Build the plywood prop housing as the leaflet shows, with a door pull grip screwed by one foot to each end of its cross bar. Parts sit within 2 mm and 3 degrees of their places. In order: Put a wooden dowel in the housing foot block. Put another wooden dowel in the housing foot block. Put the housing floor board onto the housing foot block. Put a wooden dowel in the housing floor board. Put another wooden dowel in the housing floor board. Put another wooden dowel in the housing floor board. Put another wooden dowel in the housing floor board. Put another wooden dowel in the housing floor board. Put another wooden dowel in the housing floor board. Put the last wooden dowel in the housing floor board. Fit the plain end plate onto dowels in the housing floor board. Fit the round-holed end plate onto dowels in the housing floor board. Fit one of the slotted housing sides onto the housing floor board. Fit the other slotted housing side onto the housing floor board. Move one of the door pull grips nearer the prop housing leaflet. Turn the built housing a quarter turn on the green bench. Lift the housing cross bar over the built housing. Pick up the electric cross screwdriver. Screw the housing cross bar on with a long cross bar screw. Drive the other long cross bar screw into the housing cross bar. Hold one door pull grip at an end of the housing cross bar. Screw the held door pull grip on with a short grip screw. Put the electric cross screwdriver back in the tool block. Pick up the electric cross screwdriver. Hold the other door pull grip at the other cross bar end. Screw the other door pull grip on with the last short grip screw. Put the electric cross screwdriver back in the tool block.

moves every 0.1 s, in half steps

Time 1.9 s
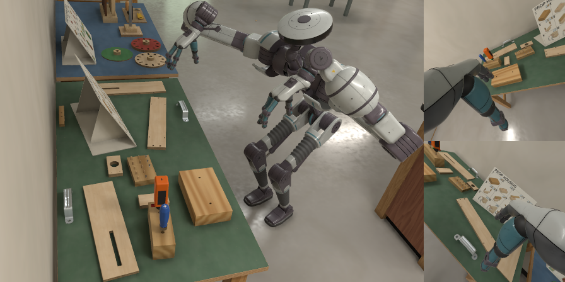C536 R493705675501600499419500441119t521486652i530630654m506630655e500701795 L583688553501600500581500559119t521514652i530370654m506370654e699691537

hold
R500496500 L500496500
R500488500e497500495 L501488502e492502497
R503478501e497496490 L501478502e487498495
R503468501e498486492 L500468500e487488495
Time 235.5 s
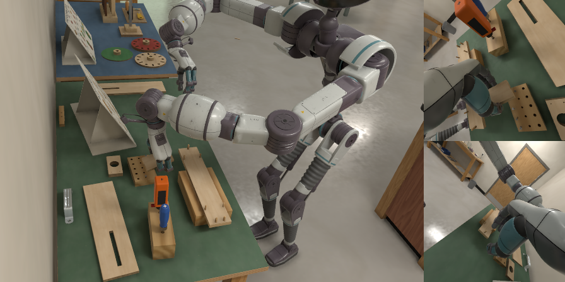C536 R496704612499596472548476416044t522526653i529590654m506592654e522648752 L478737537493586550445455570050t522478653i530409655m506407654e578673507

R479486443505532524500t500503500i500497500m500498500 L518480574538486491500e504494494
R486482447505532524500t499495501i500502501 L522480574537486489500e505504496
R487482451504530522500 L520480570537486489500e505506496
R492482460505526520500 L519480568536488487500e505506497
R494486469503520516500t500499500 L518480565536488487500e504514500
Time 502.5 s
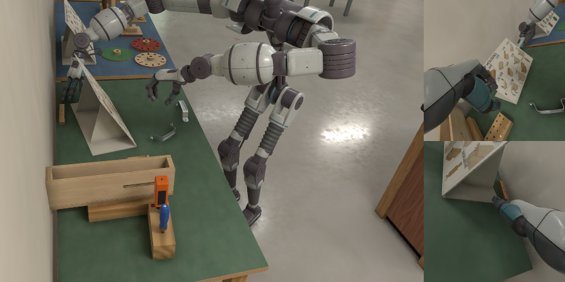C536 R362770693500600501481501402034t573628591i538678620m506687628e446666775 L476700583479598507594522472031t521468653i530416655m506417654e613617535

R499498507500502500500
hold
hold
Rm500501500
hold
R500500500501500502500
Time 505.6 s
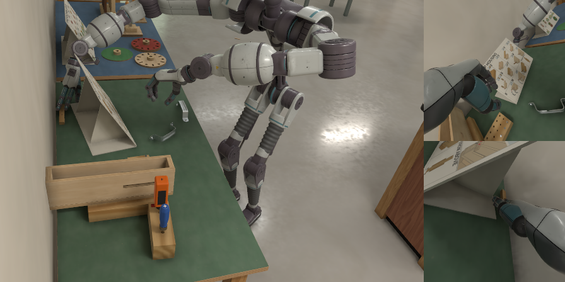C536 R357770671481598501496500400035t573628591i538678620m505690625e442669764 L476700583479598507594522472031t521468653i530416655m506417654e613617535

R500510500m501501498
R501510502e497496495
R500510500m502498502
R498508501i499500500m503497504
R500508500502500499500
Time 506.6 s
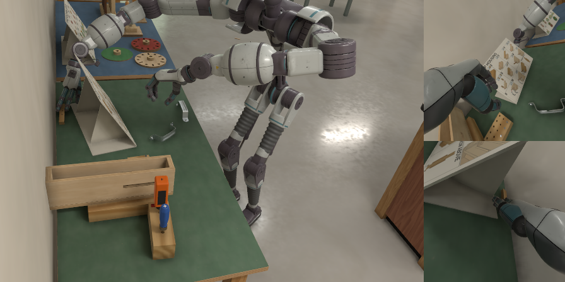C536 R357772671481598499496499400035t573628591i539677619m504690625e442669763 L476700583479598507594522472031t521468653i530416655m506417654e613617535

Ri496499501m506496504
R499502503504500498500i496501499
R498502505506500499500i496501500
R497504508i495501500m507496504
R495504518504502500500i495499501m507496505
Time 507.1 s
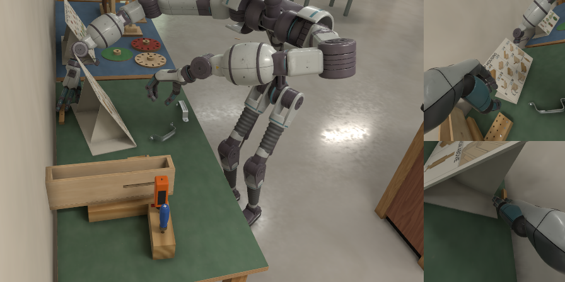C536 R357771671481598501496500400035t573628591i539678619m505690625e442669763 L476700583479598507594522472031t521468653i530416655m506417654e613617535

R493504532i494500500m507495506
R490504545504502498500m508495506
R490504549504502498500i494500500
R488504550504504498500
R489504552i493499501
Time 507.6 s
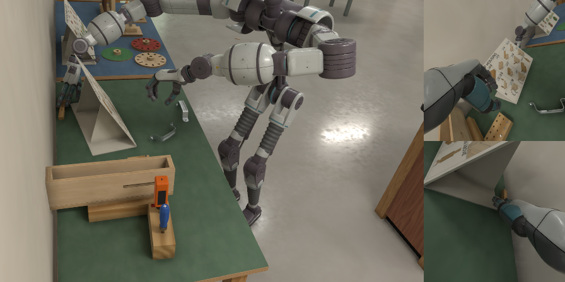C536 R356771680481598501495500400035t573628591i539678619m505690626e444668768 L476700583479598507594522472031t521468653i530416655m506417654e613617535

R489504552m508496505
R489504552504504500500
R489504552m509496504
R489504552i492498502m509495505e505490515
R490504549504502498500
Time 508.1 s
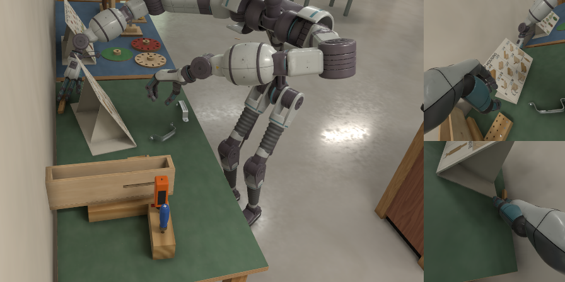C536 R353771692481598502492500400035t573628591i539678618m505689626e446667774 L476700583479598507594522472031t521468653i530416655m506417654e613617535

R489504545m509496504
R491504537504502498500i492498502m509497502
R495504527m510497502
R497504517504502500500m510498502
R497504508i491498502m510498502
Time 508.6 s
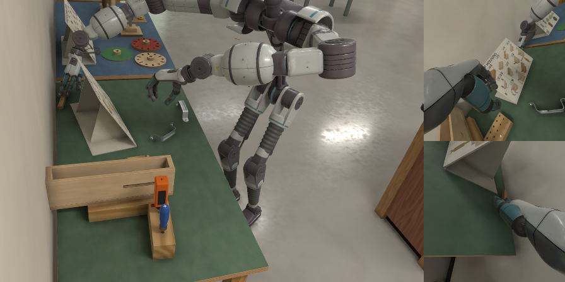C536 R351770701482598502491501400034t573628591i539677619m505688627e447667776 L476700583479598507594522472031t521468653i530416655m506417654e613617535

R498504505
Rm511498501
Ri491498503
Rm511499501
Ri490498503m511498502
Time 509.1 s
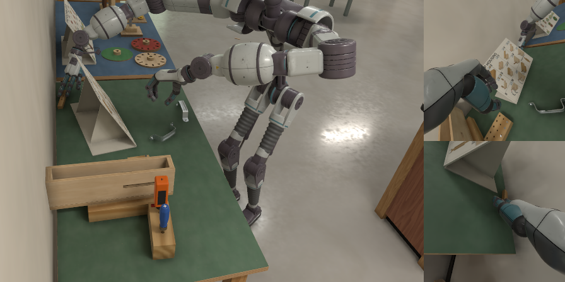C536 R351770702482598503491501400035t573628591i539678619m505689626e447667777 L476700583479598507594522472031t521468653i530416655m506417654e613617535

R499504503502502499500i490499501m511498502
R505504515502506499500
R509504533503510501500i490498502m512499501
R514502547503514501500i490498502
R515502550502514499500i490499500
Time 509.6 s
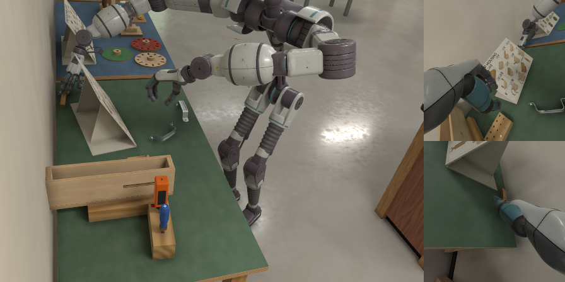C536 R352771706481598504486501401035t573628591i538676622m505690625e449665782 L476700582479598507594522472031t521468653i530416655m506417654e613617535

R520502550502516499500i490500499
R525504548502516499500m511496504
R533506546504516498500i495502496
R539506544504516498500i502504495m505494506
R545506538504516500500i508504495m503494507
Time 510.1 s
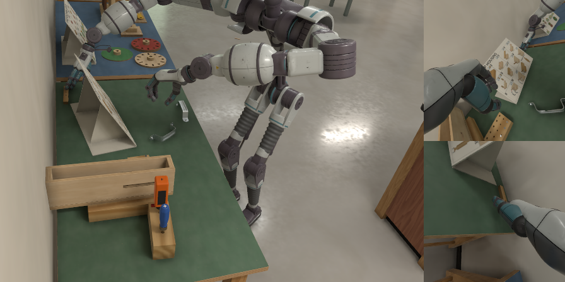C536 R360770719482598506471500404034t573628591i528673625m516693622e456659794 L476700583479598507594522472031t521468653i530416655m506417654e613617535

R551506533504516498500i509504495m501493507
R555506527504514498500m498493508
R557506526504514498500i503504495m497494508
R556506524504514498500m496493508
R554502521504514498500m491500501
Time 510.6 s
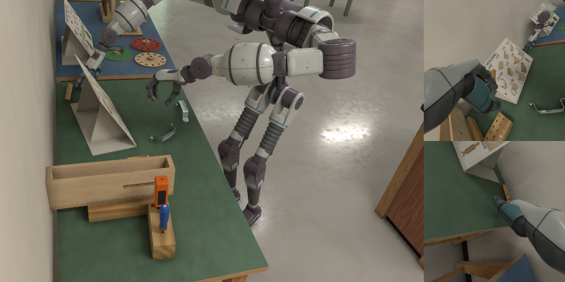C536 R373771726483598509458501409031t573628591i537674624m515686630e464651804 L476700583479598507594522472031t521468653i530416655m506417654e613617535

R558500519502514499500m492503497
R561498515500514500500m494504495
R560498513499514498500m498502497
R559500512499514498500e527484529
R560502509500514500500e529488528
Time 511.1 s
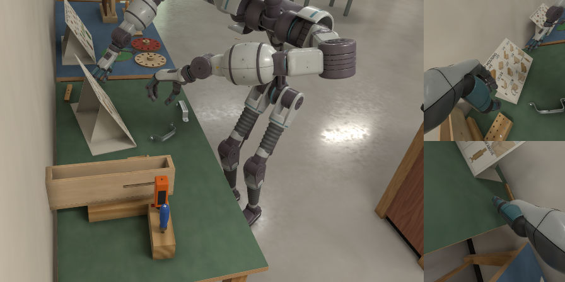C536 R388770731484598512446501416033t573628591i537674624m506689626e471645812 L476700583479598507594522472031t521468653i530416655m506417654e613617535

R561502506500516500500e529492528
R560498505500516500500
R560500505499514498500
R562504508501514497500
R554502505500512500500
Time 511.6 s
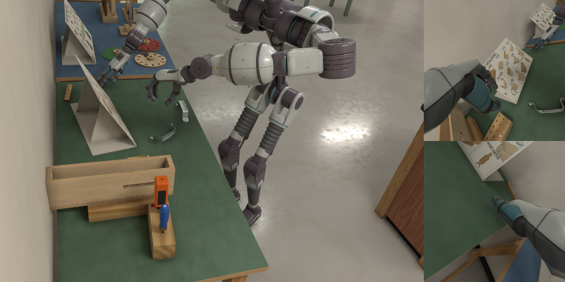C536 R402770732486598513436501423033t573628591i537674624m506689626e478643819 L476700583480598507594521472031t521468653i530416655m506417654e613617535

R541502502500510500500
R528502502500506500500
R516500501500504500500
R510500502
hold
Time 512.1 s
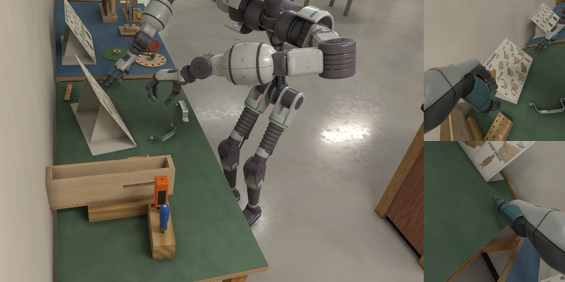C536 R411770733486598514431501427033t573628591i537674624m506689626e481643821 L476700583479598507594522472031t521468653i530416655m506417654e613617535

hold
hold
hold
R484486490499506498500
R468468480499510498500
R454450469496514497500
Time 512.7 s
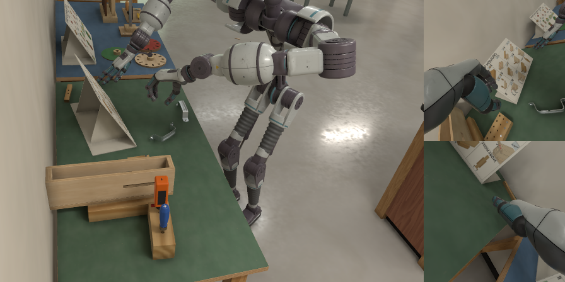C536 R408767731488598514429501430033t573628591i537674624m506689626e480643820 L476700583479598506594522472031t521468653i530416655m506417654e613617535

R448444465495516498500
R451450468496516500500
R465464477497512499500
R481480489
hold
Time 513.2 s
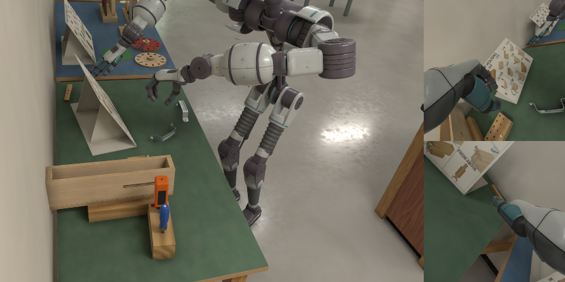C536 R398757725491599513421501438033t573628591i537674624m506689626e477644818 L476700583480598506594521472031t521468653i530416655m506417654e613617535

hold
hold
Rt504498502i500502498
Rt522477514i498492508m500492508
Rt525442537i495474521m499473520
Rt500408554i494461527m499460523
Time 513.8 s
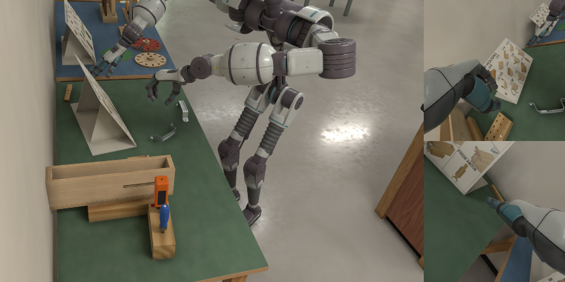C536 R398757725490599513421500438044t592608605i535666632m506680634e477644818 L476700583479598507594522472031t521468653i530416655m506417654e613617535

Rt449390550i495469519m499460519
Rt430410529i497478511m500470511
Rm500479505
Rt475475496
Rt487490497
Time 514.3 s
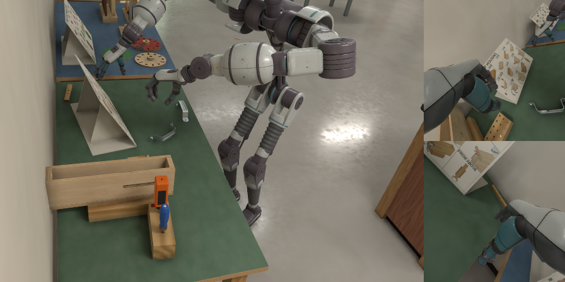C536 R398757725490599513421500438119t530491654i530630653m506632655e477643818 L476700583479598507594522472031t521468653i530416655m506417654e613617535

R490494494500504500500t492502500i500493501m500495500
R474486479499512498500t494509501i500490501m500493500
R451478462497522499500t498513501i500488501m500490500
R433474448495528498500t499512500i500490500m500489500
R416474441495532498500t500510500i500490500m500489500
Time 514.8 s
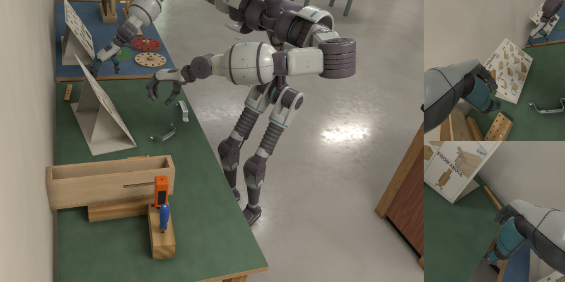C536 R389753718493599512414500449098t522500654i530616655m506620654e471646812 L476700583479598506594521472031t521468653i530416655m506417654e613617535

R411480439492532497500t500510500i500489500m500489500
R406488439493532499500t500510500i500489500m500489500
R407498440491532500500t500511500i500489500m500489500
R415504443491528500500t500510500i500489500m500489500e443520423
R429504454493524499500t500509500i500489500m500489500
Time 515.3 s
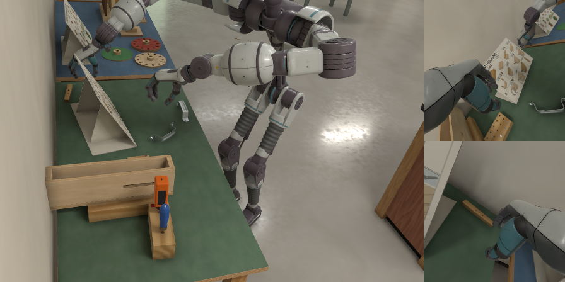C536 R368750704499600506404500473069t521513654i529601655m506605655e456653794 L476700583480598506594521472031t521468653i530416655m506417654e613617535

R448498465494518501500t500509500i500489500m500489500
R470502479496512502500t500509500i500494500m500488500
R483500488498506501500t500509500i500494500m500494500
R491500495498504501500t500503500i500496500m500495500
R496500497t500503500m500496500
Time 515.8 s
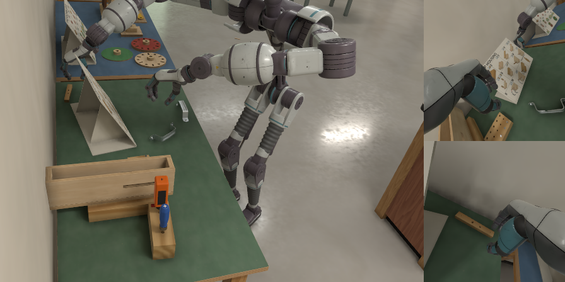C536 R358751696500600502401500485041t522527654i529588655m506590655e451654786 L476700583479598506594521472031t521468653i530416655m506417654e613617535

Rt500503499i500497499m500498499
Rt501513497i500491498m500495499
Rt500502500i501500500m500499500
Rt500505499i500497500m500498500
Rt499495501i500505501m500501500
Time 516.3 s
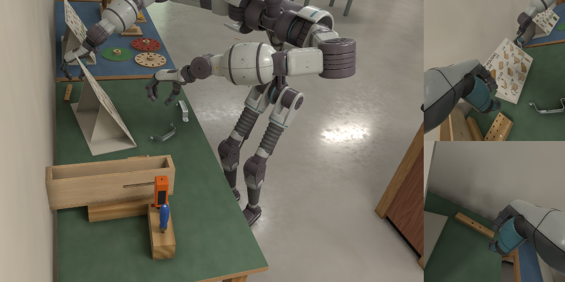C536 R358751696500600502401500486030t522534652i530583654m506585654e451655786 L476700583479598507594522472031t521468653i530416655m506417654e613617535

Rm500501500
R492508497t500497501i500502501m500500501
R479520493497498499500
R470530488496498500500
R466534490496498500500
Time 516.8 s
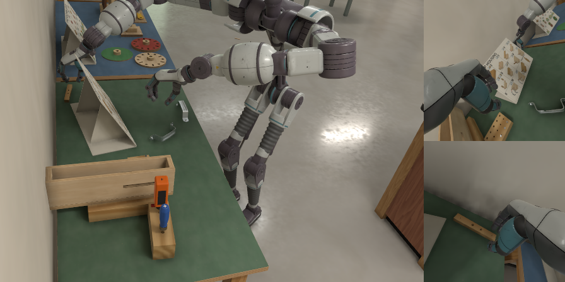C536 R355754695500600500401500485034t522531653i530585655m506585655e449656783 L476700583479598506594522472031t521468653i530416655m506417654e613617535

R473536491
R484538494498500501500
R494534496
R498528501
R501520502
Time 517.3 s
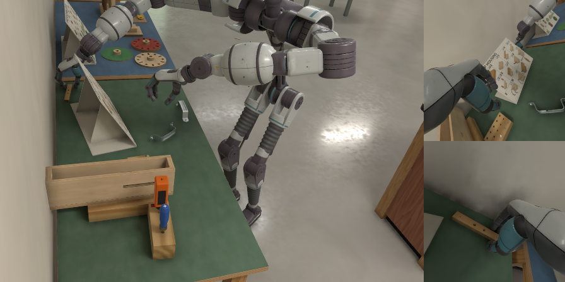C536 R351764693500600499401500484034t522531653i530585655m506585655e447660778 L476700583479598506594522472031t521468653i530416655m506417654e613617535

R500512500
Re495494494
hold
hold
hold
Rt500504500i500495500m500496500
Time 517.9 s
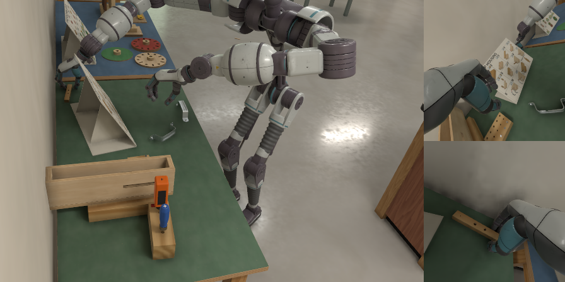C536 R351764693500600499401500484034t521530653i530585655m506585655e446659777 L476700583479598507594522472031t521468653i530416655m506417654e613617535

Rt500506500i500493500m500494500
hold
Rt500505500i500493500m500494500
Rt500505500i500493500m500494500
Rt500505500i500493500m500494500
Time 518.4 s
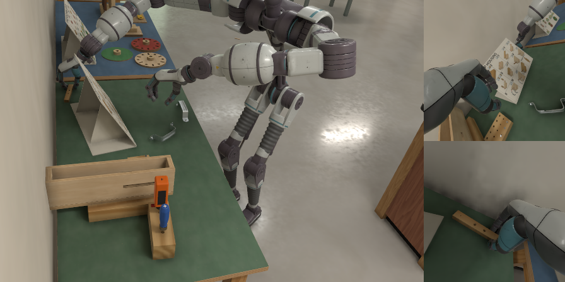C536 R351764693500600499401500484022t521535654i530577655m506578655e446659777 L476700583479598507594522472031t521468653i530416655m506417654e613617535

Rt500501499i500498499m500494499
Rt500503499i500495498m500499499
Rt501511497i500491497m500498498
Rt501518496i500487497m500496498
Rt502523494i500485496m500494498
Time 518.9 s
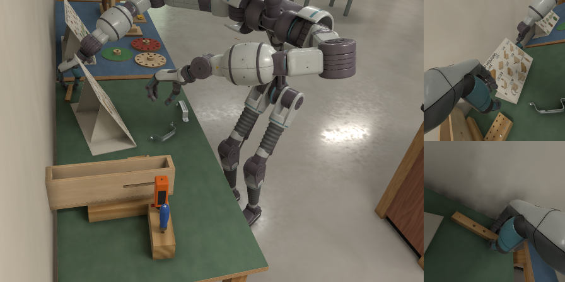C536 R351764693500600499401500484017t521536653i530573655m506574654e446659777 L476700583479598507594522472031t521468653i530416655m506417654e613617535

Ri499486495
hold
hold
Rt503521494i500486495m501494497
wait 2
R501498502
R503492505
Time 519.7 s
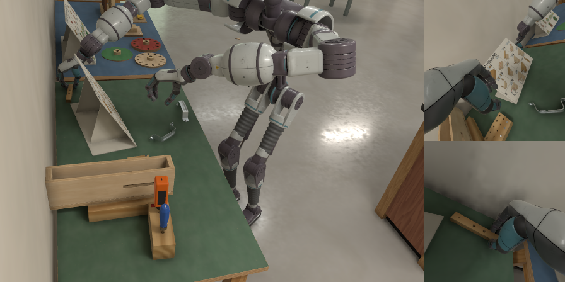C536 R351764694500600499401500484016t521537654i530573655m506574654e446659777 L476700583480598507594522472031t521468653i530416655m506417654e613617535

R505484511
R512478516
R522472523499500498500
R527470525
R529472524
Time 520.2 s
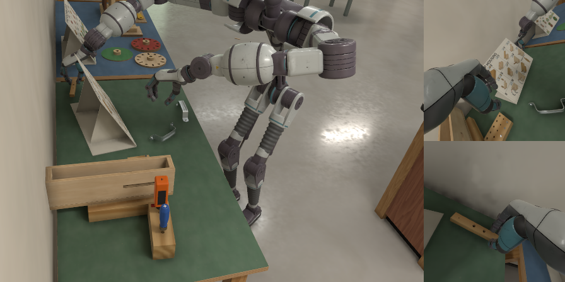C536 R355758698500600498401500484016t521537654i530573655m506574654e450656784 L476700583479598507594522472031t521468653i530416655m506417654e613617535

R528476522
R521480516
R513486509
R509494505
R505498502
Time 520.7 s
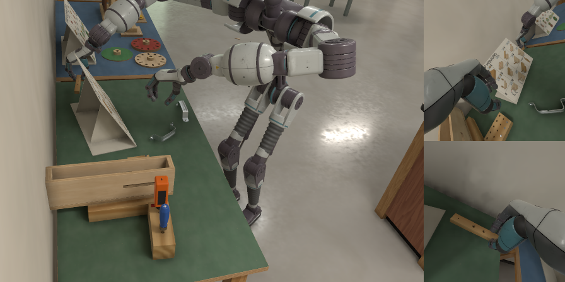C536 R360754702500600498401500484016t521537654i530573655m506574654e453654790 L476700583479598507594522472031t521468653i530416655m506417654e613617535

hold
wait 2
Lt500501500i499498500
Lt500510502i498487503m500508495
Lt500527502i496470502m501523473
Lt501537500i494465499m502526454
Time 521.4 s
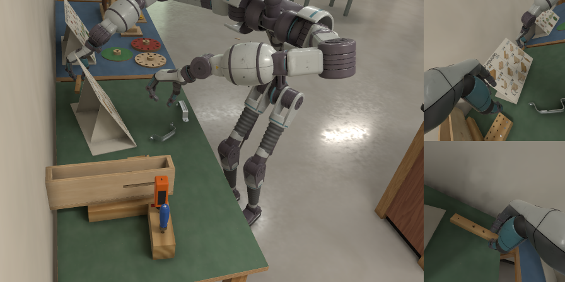C536 R360754702501600498401500484016t521537654i530573655m506574654e453654790 L476700583479598507594522472049t521484656i527396658m506434638e613617535

Lt501536497i494468495m503517451
Lm502507466
Rt504521494m500494498 Lt500511497m500501485
Lm500501493
hold
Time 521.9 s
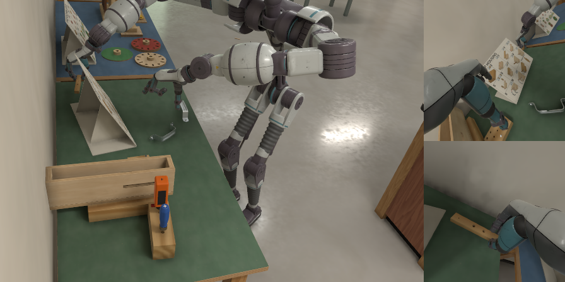C536 R360754702501600498401500484016t522536654i530573655m506574654e453654790 L476700583479598507594522472085t522513652i522371653m508445594e613617535

hold
hold
R505480511
R510458522499500503500
R514442529
R518440529499498503500
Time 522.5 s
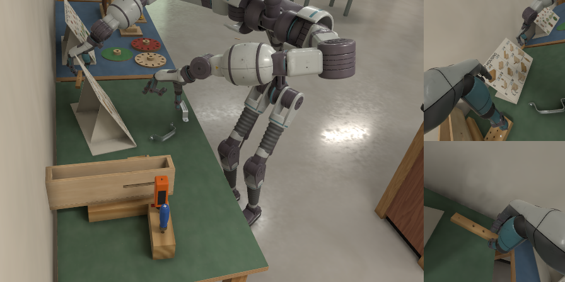C536 R362747705499600498401499484016t522536654i530573655m506574654e457652796 L475700583480598507594522472085t522514652i522371653m508445593e613617535

R519438531
R519438531501498502500 Lt499493502i499509502
R521434525499498503500 L501502497492504502500t499489502i499512502
R526432523499496503500 L505502496485508505500t500487501i500514501
R534428519498496505500 L507504497475514508500t500488500i500512500
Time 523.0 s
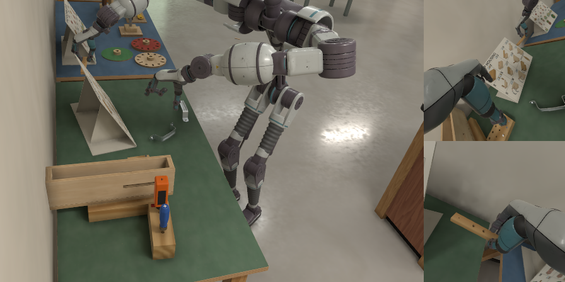C536 R366732712497600498402496483016t522536654i530573655m506574654e466647807 L476700582479598504593521470072t521506654i521381654m508445593e614617535

R539428517499494507500 L511504495469516510500t500490500i500511500
R545426510499494507500 L510504493468518511500t500490500i500511500
R550426503499492507500e545494543 L511506490467518509500t500490500i500511500
R556424496499492512500e546498540 L513508489465518510500t500489500i500511500
R559426489497490512500e543498535 L513510489465518510500t500490500i500511500
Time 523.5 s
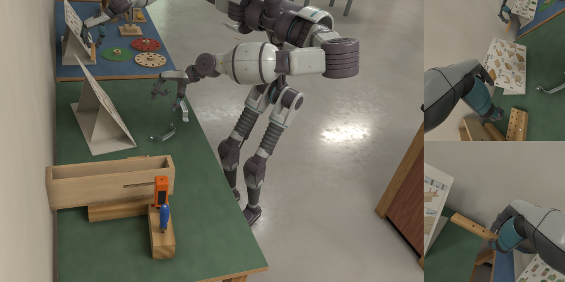C536 R379710714488599496404487476016t522536654i530573655m506574654e477644818 L478702579468592479584518449045t521488653i522400654m508445593e616617535

R565428478498490514500e540496532 L513508489467518509500t500490500i500511500
R566432466497488517500 L514510489467518509500t500491500i500505500
R564440449497488517500 L514510487466518512500t500491500i500504500
R561450437497486517500 L515510484466518512500t500499500i500504500
R556462422496486520500 L515512484467518509500t501489498i502515498m500500497
